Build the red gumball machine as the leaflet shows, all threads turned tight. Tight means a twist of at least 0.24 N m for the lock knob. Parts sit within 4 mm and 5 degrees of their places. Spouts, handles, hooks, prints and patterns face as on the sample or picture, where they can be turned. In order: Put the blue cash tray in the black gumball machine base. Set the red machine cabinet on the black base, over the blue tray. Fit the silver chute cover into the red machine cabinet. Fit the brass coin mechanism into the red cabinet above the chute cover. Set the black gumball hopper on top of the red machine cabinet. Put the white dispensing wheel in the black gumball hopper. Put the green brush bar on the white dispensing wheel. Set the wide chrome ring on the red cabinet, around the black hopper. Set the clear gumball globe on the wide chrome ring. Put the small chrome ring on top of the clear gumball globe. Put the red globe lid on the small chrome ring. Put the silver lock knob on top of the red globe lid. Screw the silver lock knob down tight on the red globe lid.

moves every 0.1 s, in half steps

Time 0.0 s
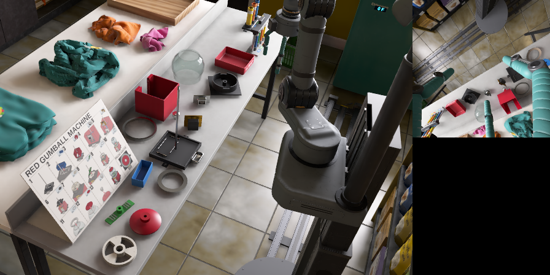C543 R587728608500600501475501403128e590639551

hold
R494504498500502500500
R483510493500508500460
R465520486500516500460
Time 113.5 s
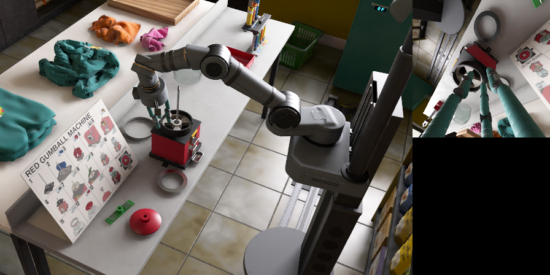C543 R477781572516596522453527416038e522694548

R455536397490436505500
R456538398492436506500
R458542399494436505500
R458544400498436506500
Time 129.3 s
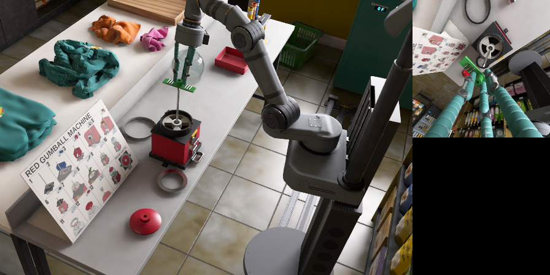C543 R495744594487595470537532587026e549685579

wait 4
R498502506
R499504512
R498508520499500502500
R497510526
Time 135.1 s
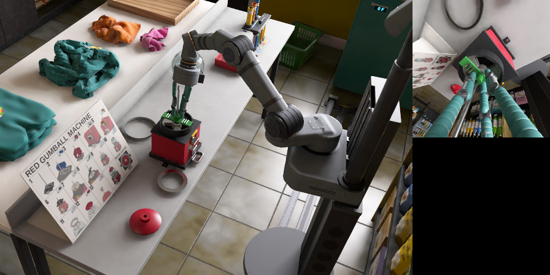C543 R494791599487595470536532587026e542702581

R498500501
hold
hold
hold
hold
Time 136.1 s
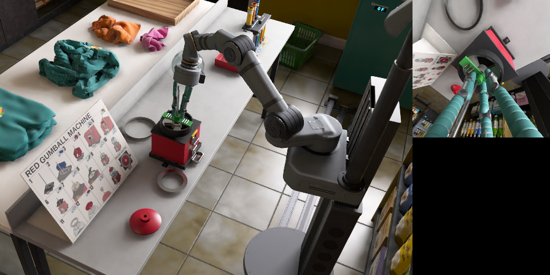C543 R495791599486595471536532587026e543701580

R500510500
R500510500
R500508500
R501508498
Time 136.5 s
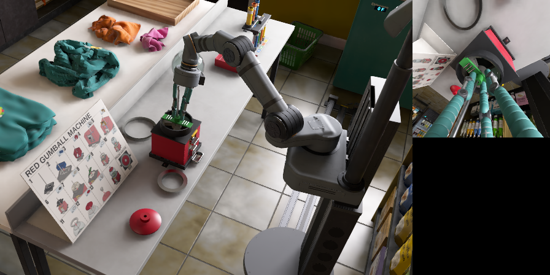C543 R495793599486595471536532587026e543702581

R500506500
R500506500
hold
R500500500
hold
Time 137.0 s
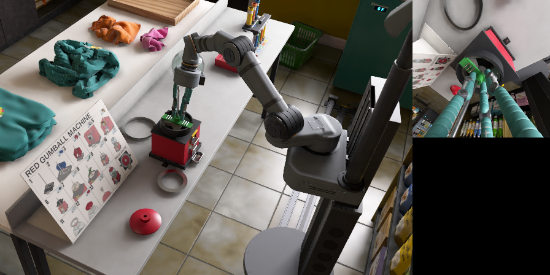C543 R495793599486595471536532587026e543702581

hold
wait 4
R500502500
R500502500500500500518
hold
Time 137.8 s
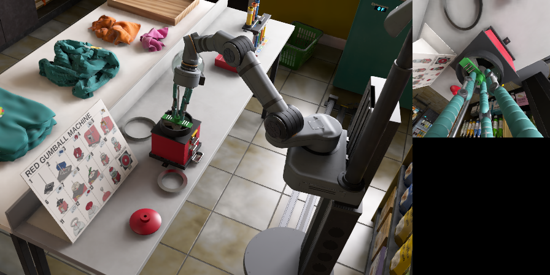C543 R495793599486595471536532587027e543702581

hold
hold
R500500500
hold
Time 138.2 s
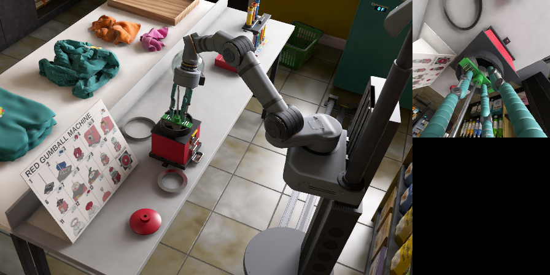C543 R495793599486595471536532587044e543702581

hold
hold
R501490502
R502476507
R501462519502498501500
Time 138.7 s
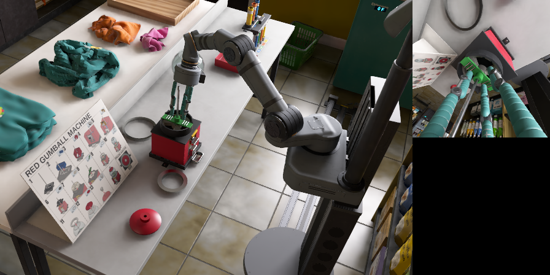C543 R495790600486595471536532588044e543701581

R496458530504496499484
R477474545510494501500
R456498560514492502500
R437522574516488502500
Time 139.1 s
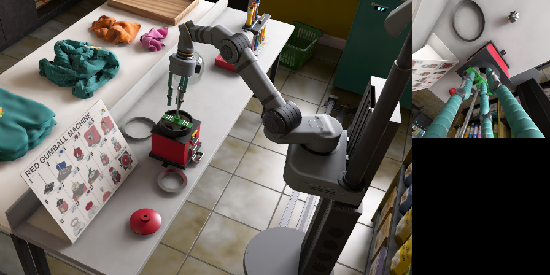C543 R488786611487597478531525592029e541702585

R428536583520486504500
R431554582522486504500
R438572572522486502500
R449592556524486503500
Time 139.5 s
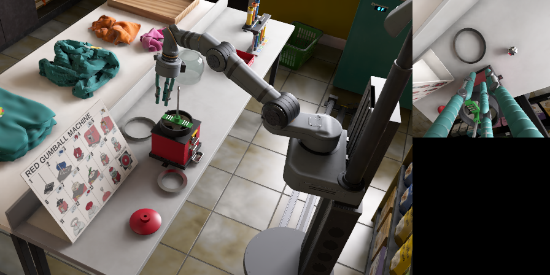C543 R475798626489599491520511597028e531718596

R461604543524486503500
R476598526520486504500
R485586515518488503500
R493562509514492502500
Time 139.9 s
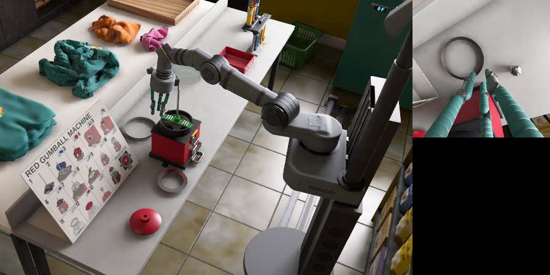C543 R470818631488599503511498599028e526732595

R497540503508496500500
R499518502504498501500
hold
hold
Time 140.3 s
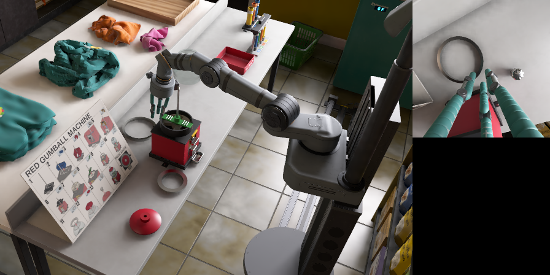C543 R470821632488599505510496599028e526735594

hold
hold
hold
hold
R499508502
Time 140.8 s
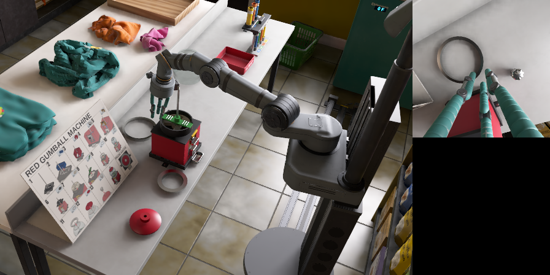C543 R470821632487599506510496599028e526735594

R498518501
R496534505
R494546505
R494554507
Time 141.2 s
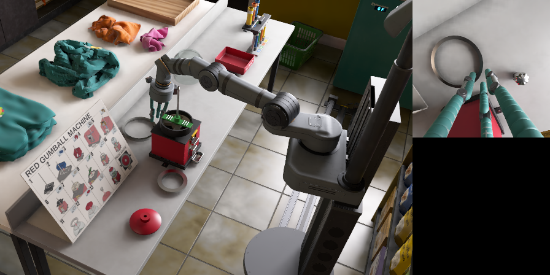C543 R469829632488599505510496599028e525740595

R492552506502502501500
R494540505
R496524501
R498510501
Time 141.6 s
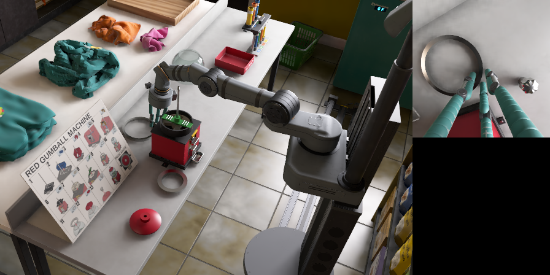C543 R469836633488599506510495599028e525748597

R498506499499500502472
hold
hold
hold
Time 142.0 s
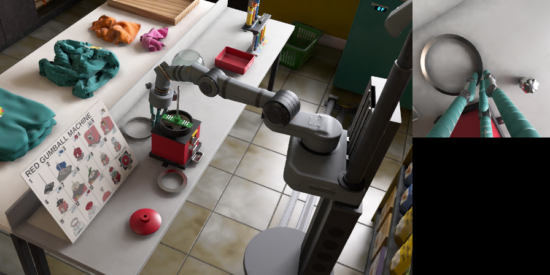C543 R469836633487599506510495599015e525748597

hold
hold
hold
hold
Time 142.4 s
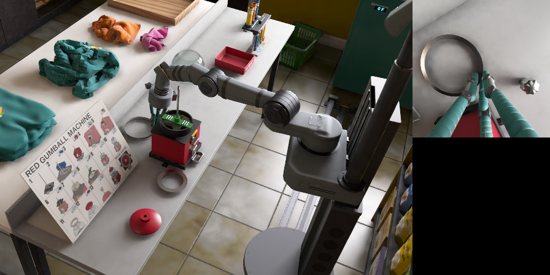C543 R468836633487599506510495599013e525748597

hold
hold
R500490500
R502474501500498500500
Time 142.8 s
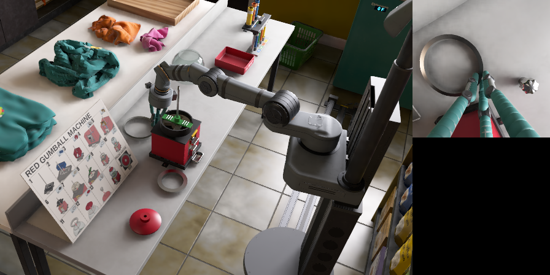C543 R468835633487599506510495599013e525747597

R502446501500494500500
R506420502501490498500
R513398506499486498500
R522386510498482499500
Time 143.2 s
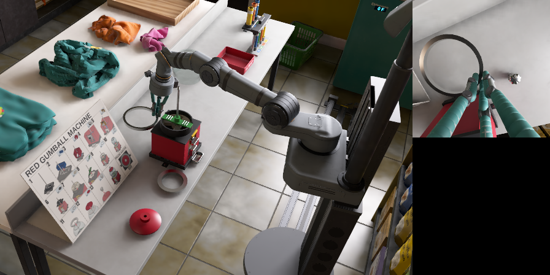C543 R470818634487599505502495600013e526735596

R534382518498482499500e527416506
R544382521499482498500e530422511
R553390526499482498500e535428514
R560396532499482498500e543428517
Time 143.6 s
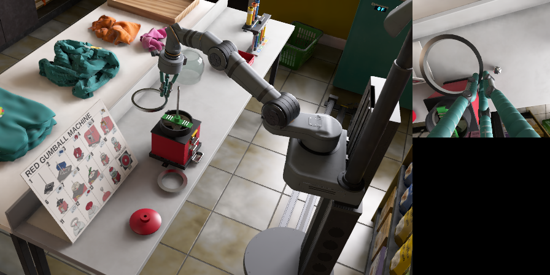C543 R479793639487599503488495599013e532718598

R567400534498482499500
R571402535498482499500
R569400526499482498500
R564396510499482498500
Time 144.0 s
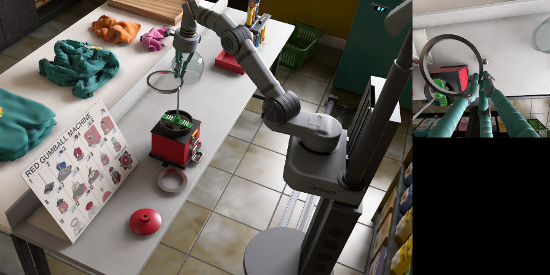C543 R493772646487599502475495597013e542703601

R553392488500480500500
R542388470500480500500
R529390450499482498500
R516398438499482498500
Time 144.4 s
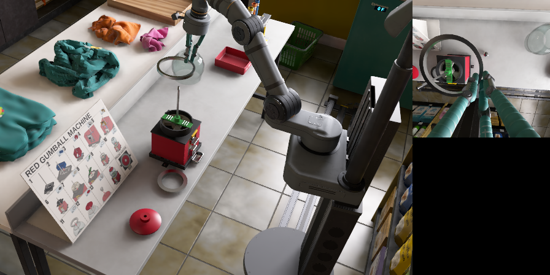C543 R501749638487599501462494592013e550691598

R505406424498482499500
R499416416498482499500
R497438418498484499500
R495468424496486499500
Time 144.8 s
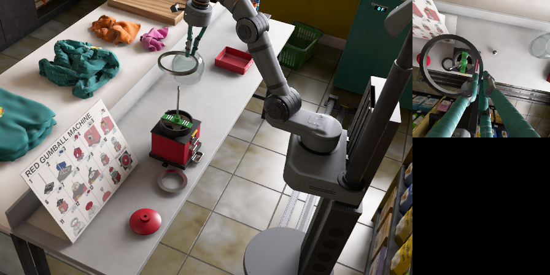C543 R501733622487599499450494587013e553684590

R495508436496488499500
R497542451498490499500
R498574470500488500500
R500598485500488500500
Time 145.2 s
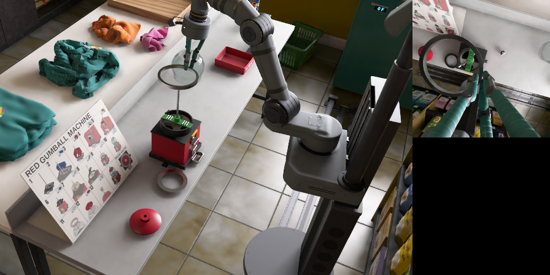C543 R500744613488599497443495582013e555680580

R501614496500492500500
R500620500
R500622500
R500620500
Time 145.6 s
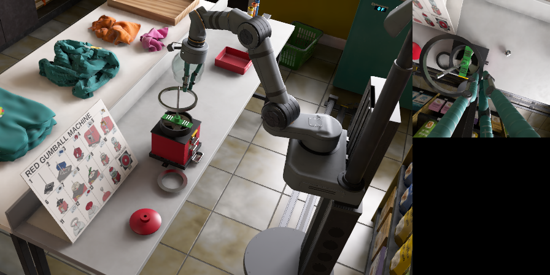C543 R501770612488599496441496581013e553681578

R501606502
R501590502
R501562502
R500538500
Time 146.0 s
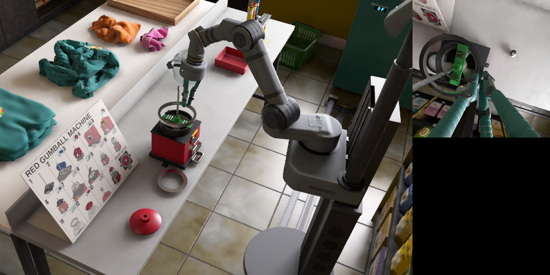C543 R501787613488599497441495581013e549686580

R500516500
R500504500
hold
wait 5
R500500500502500499500
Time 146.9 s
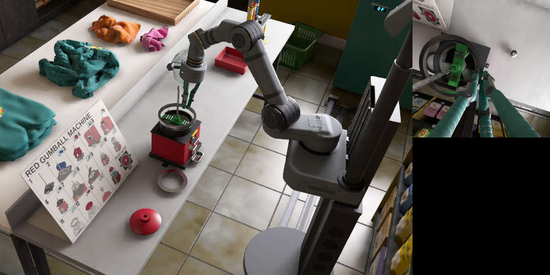C543 R501789613488599497441495581013e548687580

R500500500506500500500
R500500500507500498500
R500498500507500498500
R498500499505500497500
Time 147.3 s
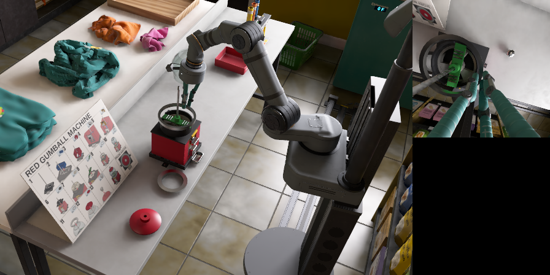C543 R500788613489599502441492580013e548686578

R500502500505500497500
R500506500
R500508500
R500510500
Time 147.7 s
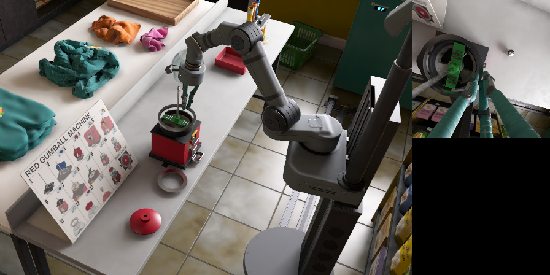C543 R500790613490599504441491580013e547687577

R500510500
R500510500
R500510500
R502510501
